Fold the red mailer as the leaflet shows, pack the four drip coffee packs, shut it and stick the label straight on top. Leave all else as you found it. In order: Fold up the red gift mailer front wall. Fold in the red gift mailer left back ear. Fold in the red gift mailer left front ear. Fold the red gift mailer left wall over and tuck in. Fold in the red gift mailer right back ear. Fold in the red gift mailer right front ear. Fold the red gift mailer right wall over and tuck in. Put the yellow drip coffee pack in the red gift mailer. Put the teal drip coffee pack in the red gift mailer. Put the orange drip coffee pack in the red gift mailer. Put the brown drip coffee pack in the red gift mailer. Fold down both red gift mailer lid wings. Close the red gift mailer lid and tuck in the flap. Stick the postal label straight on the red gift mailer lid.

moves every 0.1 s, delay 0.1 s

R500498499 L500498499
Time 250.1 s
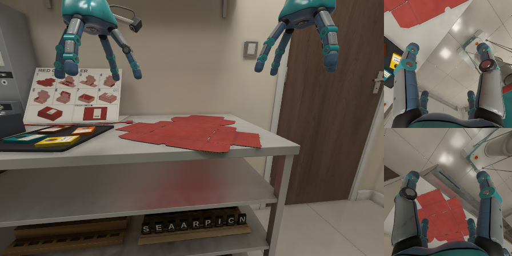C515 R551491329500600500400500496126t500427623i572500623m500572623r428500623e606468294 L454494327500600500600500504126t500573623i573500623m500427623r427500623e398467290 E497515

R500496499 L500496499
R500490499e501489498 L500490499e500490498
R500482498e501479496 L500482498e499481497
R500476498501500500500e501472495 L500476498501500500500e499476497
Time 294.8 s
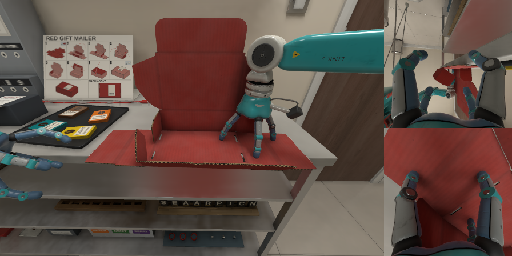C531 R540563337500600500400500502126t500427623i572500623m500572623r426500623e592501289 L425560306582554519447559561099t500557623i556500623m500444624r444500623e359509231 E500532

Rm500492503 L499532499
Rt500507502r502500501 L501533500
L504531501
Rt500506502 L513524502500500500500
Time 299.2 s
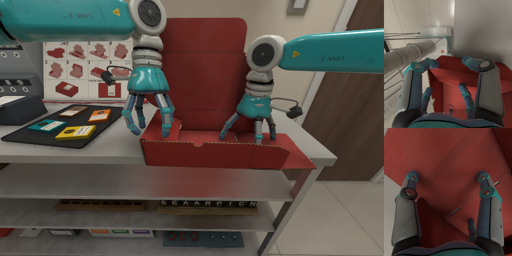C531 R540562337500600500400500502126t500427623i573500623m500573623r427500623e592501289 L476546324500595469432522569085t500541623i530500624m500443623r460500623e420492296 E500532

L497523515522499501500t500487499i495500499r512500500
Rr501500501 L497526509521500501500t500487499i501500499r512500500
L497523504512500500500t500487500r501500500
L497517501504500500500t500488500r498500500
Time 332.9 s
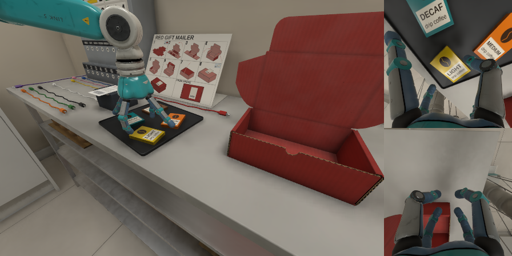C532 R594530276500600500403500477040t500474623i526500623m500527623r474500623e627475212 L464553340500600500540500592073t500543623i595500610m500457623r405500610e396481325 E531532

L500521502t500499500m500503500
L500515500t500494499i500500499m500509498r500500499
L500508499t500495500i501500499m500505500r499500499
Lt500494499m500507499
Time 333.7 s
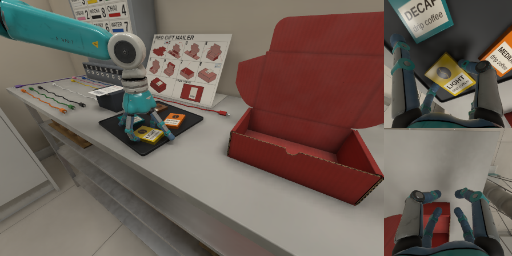C532 R594530276500600500403500477040t500474623i526500623m500527623r474500623e627475212 L465562341500600500541500591053t500534623i590500614m500468622r410500614e397487325 E531532

Li497500502r503500502
hold
hold
hold
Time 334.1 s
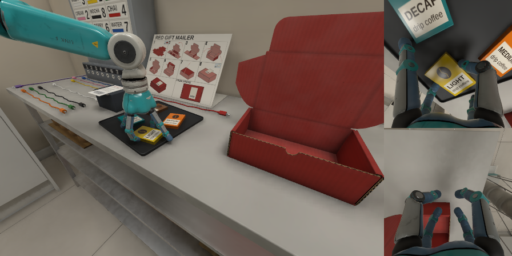C532 R594530276500600500403500477040t500474623i526500623m500527623r474500623e627475212 L465562341500600500541500591052t500534623i583500619m500468622r417500619e397487325 E531532

L508474497500501500500
L521450494500502500500
L539448490501503500500e527486515
L554462485500504501500e546496520
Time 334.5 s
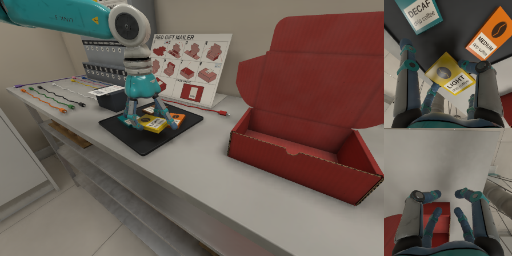C532 R594530276500600500403500477040t500474623i526500623m500527623r474500623e627475212 L471548340501600500543500590052t500534623i583500619m500468622r417500619e399483326 E531532

L563476483500504501500
L566485482500504500500
L567490481500504499500
L567494481500503500500
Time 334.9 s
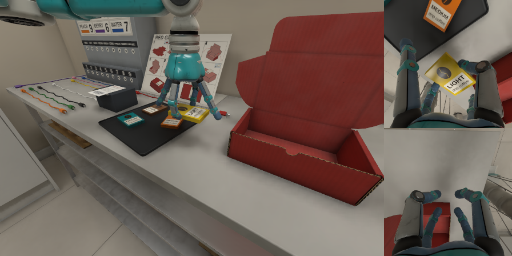C532 R594530276500600500403500477040t500474623i526500623m500527623r474500623e627475212 L499539332500600500548500588052t500534623i583500619m500468622r417500619e423484334 E531532

L567496482500503500500
L568497482
L568498482501502499500
L567499483501502499500
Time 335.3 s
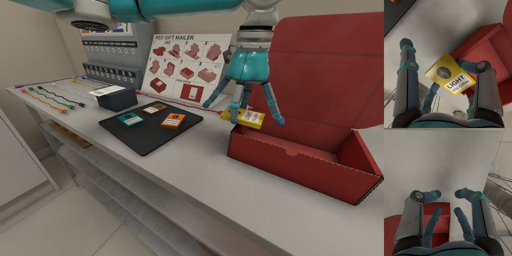C532 R594530276500600500403500477040t500474623i526500623m500527623r474500623e627475212 L529538324500600500551501586052t500534623i583500619m500468622r417500619e454486332 E531532

L563507486
L554520489500501499500
L532541495
L510556500
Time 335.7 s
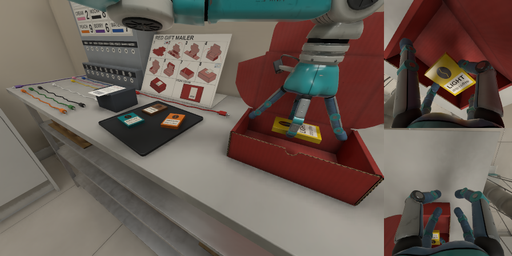C532 R594530276500600500403500477040t500474623i526500623m500527623r474500623e627475212 L555545318500600499553501585052t500534623i583500619m500468622r417500619e481486320 E531532

L500545502
L499523501
L499509500
L499505500
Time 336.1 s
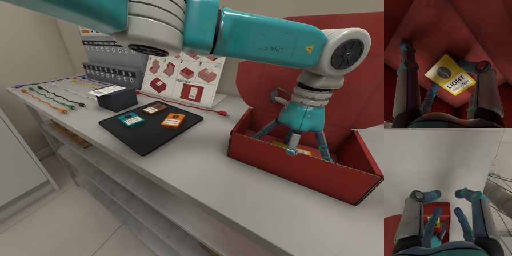C532 R594530276500600500403500477040t500474623i526500623m500527623r474500623e627475212 L556562319500600500553500585052t500534623i583500619m500468622r417500619e485495314 E531532

hold
hold
hold
L500499500
hold
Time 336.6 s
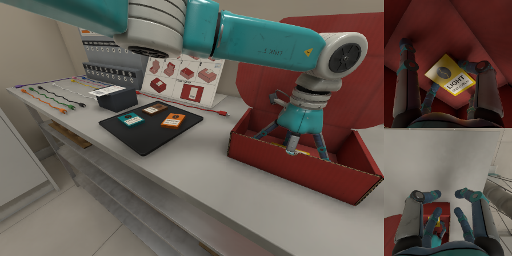C532 R594530276500600500403500477040t500474623i526500623m500527623r474500623e627475212 L556562319500600499553500585052t500534623i583500619m500468622r417500619e485495314 E531532

hold
hold
hold
hold
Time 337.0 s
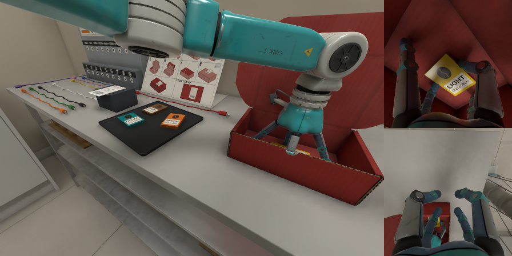C532 R594530276500600500403500477040t500474623i526500623m500527623r474500623e627475212 L556562319500600499553500585052t500534623i583500619m500468622r417500619e485495314 E531532

hold
hold
Lt500490497i501500499m500514496r499500499
Lt500497499i501500500m500504499r499500500
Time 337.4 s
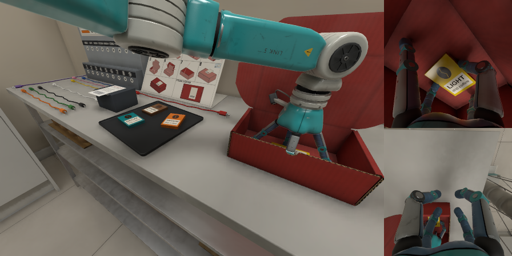C532 R594530276500600500403500477040t500474623i526500623m500527623r474500623e627475212 L556562319500600499553500585052t500534623i583500619m500468622r417500619e485495314 E531532

Lt500501500m500499500
Lt500502500i501500499m500498500r499500499
Lt500503500m500496500
Lt500504500m500494500
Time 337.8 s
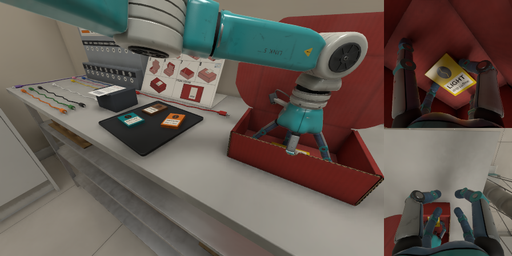C532 R594530276500600500403500477040t500474623i526500623m500527623r474500623e627475212 L556562319500600500553500585056t500536623i583500619m500467622r417500619e485495314 E531532

Lt500514500i507500496m500484501r493500496
Lt500514500i510500493m500479500r490500493
Li510500493m500478500r490500493
Lt500504500i508500494m500481499r492500494
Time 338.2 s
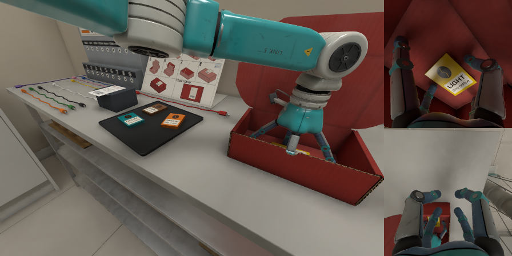C532 R594530276500600500403500477040t500474623i526500623m500527623r474500623e627475212 L556562319500600500553500585081t500549623i589500614m500454623r411500614e485495314 E531532

Li505500496m500487499r495500496
Li503500497m500493499r497500497
L500498499i502500498m500502500r498500498
Lt500494500i501500499m500511502r499500499
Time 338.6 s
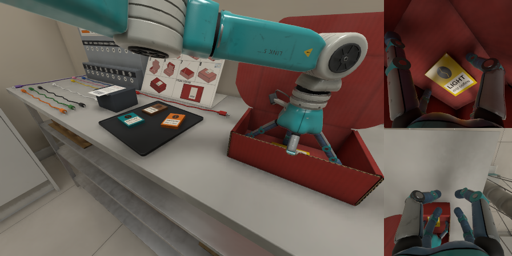C532 R594530276500600500403500477040t500474623i526500623m500527623r474500623e627475212 L556562319500600500553500585099t500551623i595500610m500439622r405500610e485495314 E531532

L499496499t500488500i496500503m500521502r504500503
L499490499t500484499i495500504m500526500r505500504
L499478499i495500504r505500504
L499453498t500510500i503500497m500494499r497500497
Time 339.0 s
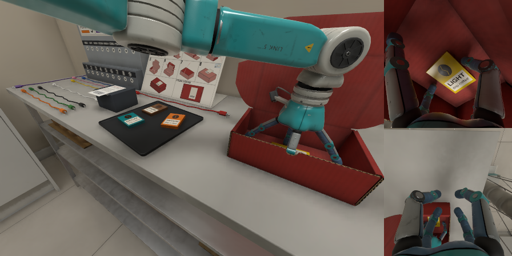C532 R594530276500600500403500477040t500474623i526500623m500527623r474500623e627475212 L556559319500600500553500585065t500538623i592500612m500460623r408500612e485494314 E531532

L492437499i505500496m500486500r495500496
L468452504500501500500
L443476510500502501500m500493500
L429492515500503501500
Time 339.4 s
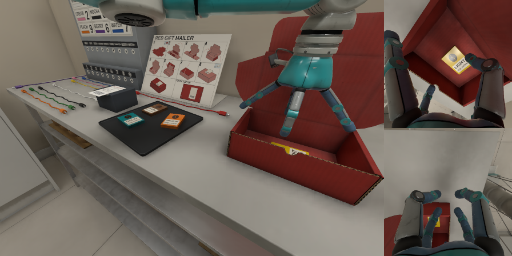C532 R594530276500600500403500477040t500474623i526500623m500527623r474500623e627475212 L547539320501600500554499584086t500550623i596500608m500451623r404500608e477485323 E531532

L426499517499503500500
L425501520499503500500
L426501524499503501500
L427501527499504501500
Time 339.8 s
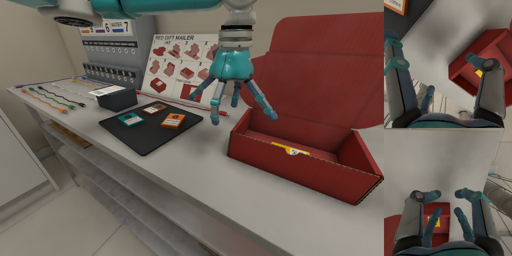C532 R594530276500600500403500477040t500474623i526500623m500527623r474500623e627475212 L515538329501600501558499581087t500551623i597500608m500450623r403500608e446484334 E531532

L429501529499504501500
L429502531500504501500
L430504532500504500500
L431509532500504500500
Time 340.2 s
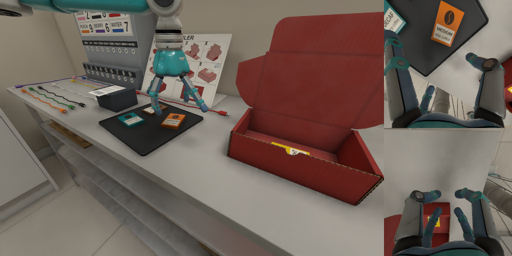C532 R594530276500600500403500477040t500474623i526500623m500527623r474500623e627475212 L483539342500600500563500578087t500551623i597500608m500450623r403500608e415480333 E531532

L432514532500504500500
L433517532500504500500
L438517529500504500500
L462512518500503500500
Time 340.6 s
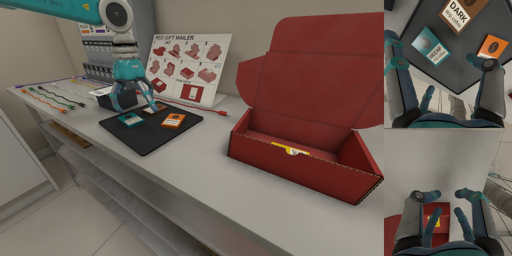C532 R594530276500600500403500477040t500474623i526500623m500527623r474500623e627475212 L454546357501600500567500574087t500551623i597500608m500450623r403500608e394476324 E531532

L487506506
hold
hold
hold
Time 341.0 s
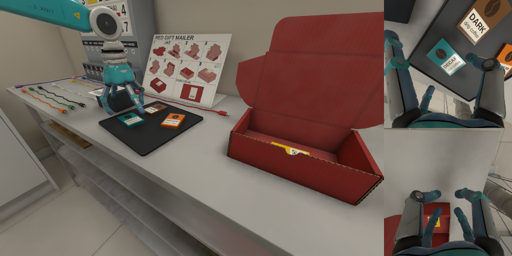C532 R594530276500600500403500477040t500474623i526500623m500527623r474500623e627475212 L447549360501600500569500573087t500551623i597500608m500450623r403500608e389475321 E531532

L501510502500501500500t500495500m500504500
L501521505500502500500t500487500m500512500
L500526504500502501500
L500524502t500489500m500512500
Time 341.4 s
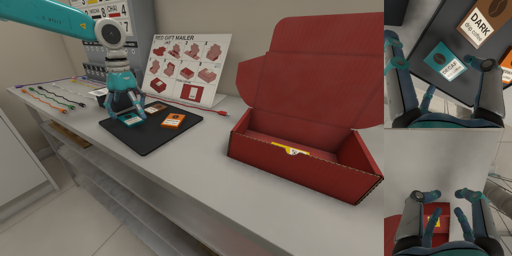C532 R594530276500600500403500477040t500474623i526500623m500527623r474500623e627475212 L447555361500600499570500571074t500543623i597500608m500455623r403500608e391478322 E531532

L500517501t500499500m500502500
L500510500t500495499i499500501m500508498r501500501
L500504499t500497500i499500500m500503500r501500500
Lt500496500m500505500
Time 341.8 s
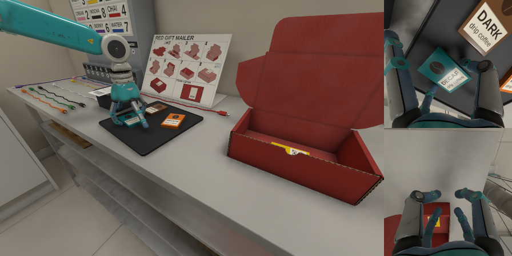C532 R594530276500600500403500477040t500474623i526500623m500527623r474500623e627475212 L448562362500600500571500571061t500537623i596500608m500463622r404500608e393483323 E531532

Lt500496501m500504501
Lt500497500m500504500
Lt500492498i501500499m500512498r499500499
Lt500486496i499500501m500520494r501500501
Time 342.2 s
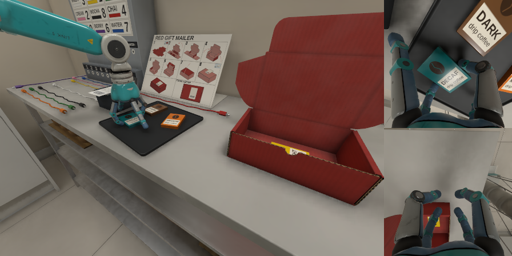C532 R594530276500600500403500477040t500474623i526500623m500527623r474500623e627475212 L448562362500600500571500571056t500534623i592500612m500465623r408500612e393483323 E531532

Lt500486496i496500503m500521494r504500503
Lt500486496i495500503r505500503
Li495500503m500520494r505500503
Li494500504r506500504
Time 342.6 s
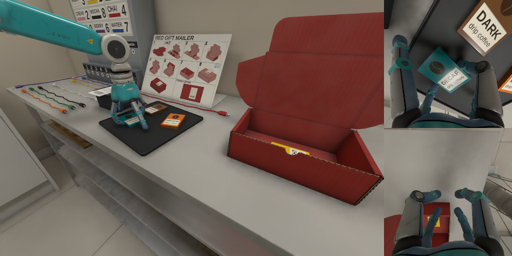C532 R594530276500600500403500477040t500474623i526500623m500527623r474500623e627475212 L448562362500600500571500571052t500533623i588500615m500467622r412500615e393483323 E531532

Li494500503r506500503
hold
L500498498i495500503r505500503
L507478495i494500503r506500503
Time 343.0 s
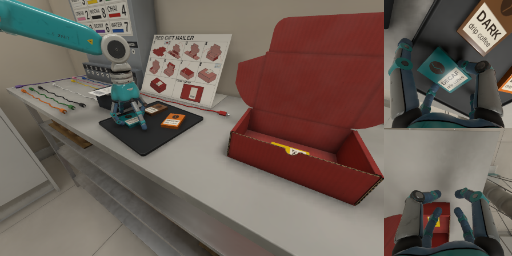C532 R594530276500600500403500477040t500474623i526500623m500527623r474500623e627475212 L448562362500600500571500571052t500533623i582500618m500467622r419500619e393483323 E531532

L518456490500499500500
L533456481500497500500
L547469473500496500500i497500501
L554478471500495500500
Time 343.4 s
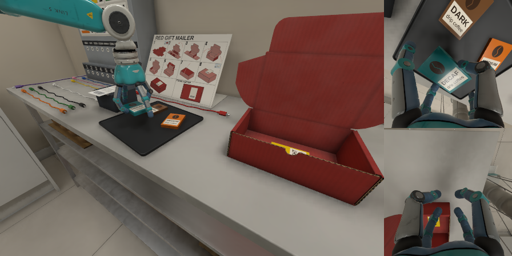C532 R594530276500600500403500477040t500474623i526500623m500527623r474500623e627475213 L459547356500600500569500573052t500533623i577500621m500467622r424500621e394478324 E531532

L556480471500495500500
L556484471500496500500e543506517
L557490471500496500500e546507515
L558494471500496500500
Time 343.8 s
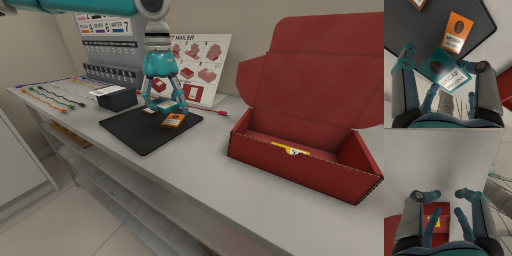C532 R594530276500600500403500477040t500474623i526500623m500527623r474500623e627475212 L483540343500600500563500577052t500533623i575500622m500467622r424500622e410480331 E531532

L559496471500496499500
L558496472500496499500
L558496472500497500500
L560497476500497500500
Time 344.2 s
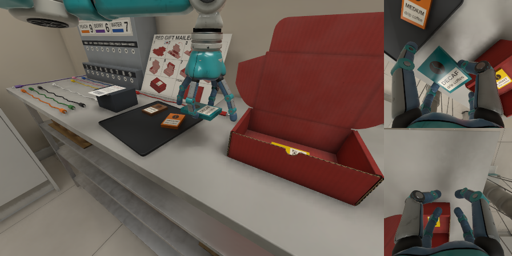C532 R594530276500600500403500477040t500474623i526500623m500527623r474500623e627475212 L509539331500600500559500581052t500533623i575500622m500467622r424500622e434485335 E531532

L562498480500497500500
L562498482500498499500
L562499484501498499500
L560504486501498499500
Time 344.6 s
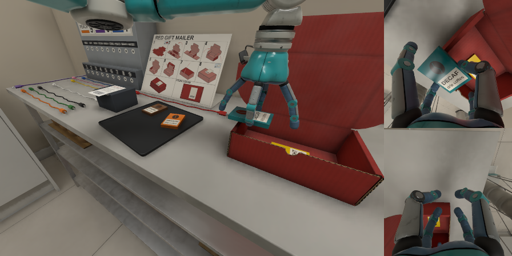C532 R594530276500600500403500477040t500474623i526500623m500527623r474500623e627475212 L537538322500600499555501583052t500533623i575500622m500467622r424500622e462486330 E531532

L554513488
L533534494500499499500
L511550501
L500541503
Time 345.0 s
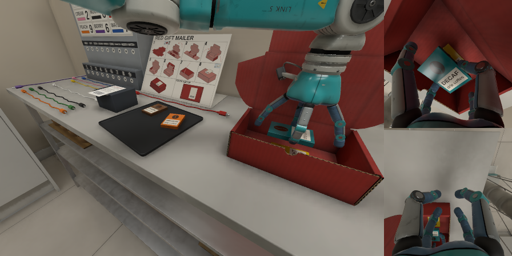C532 R594530276500600500403500477040t500474623i526500623m500527623r474500623e627475212 L556550318500600499553501585052t500533623i575500622m500467622r424500622e483488318 E531532

L499522501
L499509499
L499504500501500500500
L499502500
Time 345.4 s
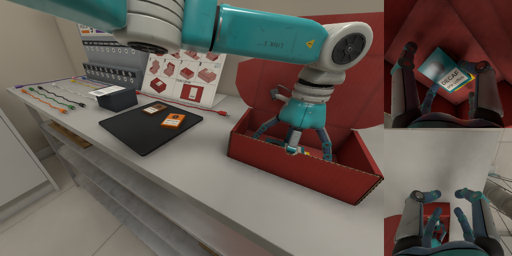C532 R594530276500600500403500477040t500474623i526500623m500527623r474500623e627475212 L556559319500600500553500585052t500533623i575500622m500467622r424500622e484494315 E531532

hold
hold
Lt500493498m500510498
Lt500499500m500501500
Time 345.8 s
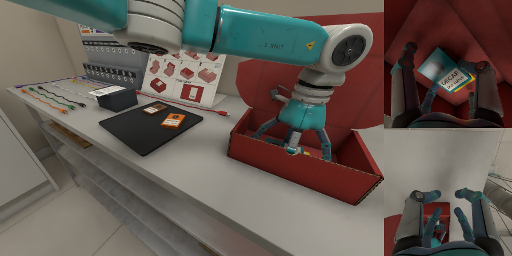C532 R594530276500600500403500477040t500474623i526500623m500527623r474500623e627475212 L556560319500600500553500585052t500533623i575500622m500467622r424500622e485494314 E531532

Lt500502500m500499500
Lt500503500m500497500
Lt500504500m500497500
Lt500508500i506500497m500492500r494500497
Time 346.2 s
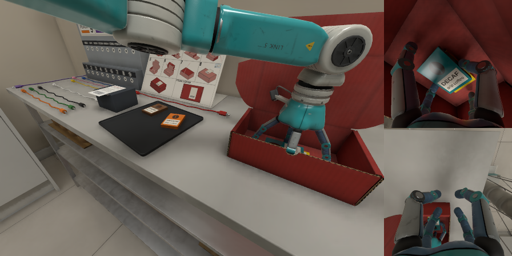C532 R594530276500600500403500477040t500474623i526500623m500527623r474500623e627475212 L556560319500600500553500585057t500535623i575500622m500465622r424500622e485494314 E531532

Lt500515500i513500493m500485500r487500493
Lr486500492
Li514500491m500491500r487500492
Lt500503500i510500493r491500493
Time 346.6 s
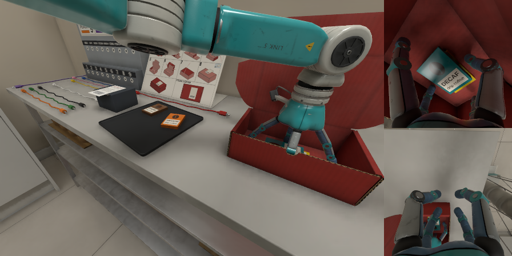C532 R594530276500600500403500477040t500474623i526500623m500527623r474500623e627475212 L556560319500600500553500585084t500549623i586500616m500452623r412500615e485494314 E531532

Lr493500495
Li505500496
hold
Lr499500499
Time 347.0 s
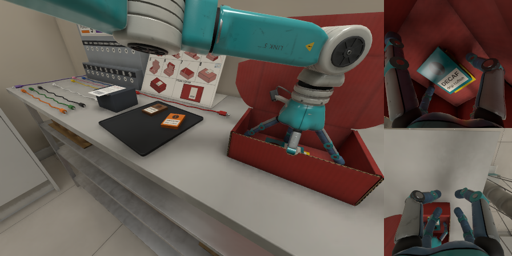C532 R594530276500600500403500477040t500474623i526500623m500527623r474500623e627475212 L556560319500600500553500585087t500551623i595500610m500450623r405500610e485494314 E531532

L499493500r498500498
L499485500
L498468498
L496445497500499500500
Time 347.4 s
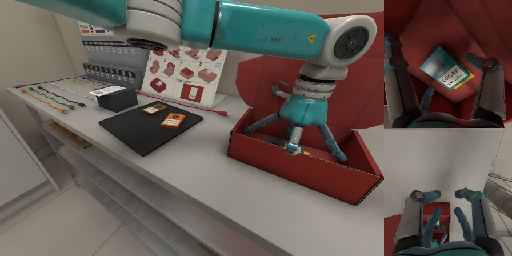C532 R594530276500600500403500477040t500474623i526500623m500527623r474500623e627475212 L556556319500600500553500585087t500551623i596500609m500450623r405500610e484493315 E531532

L479445500500493500500
L451469508500484500500
L432490515499477500500
L426498517499474500500
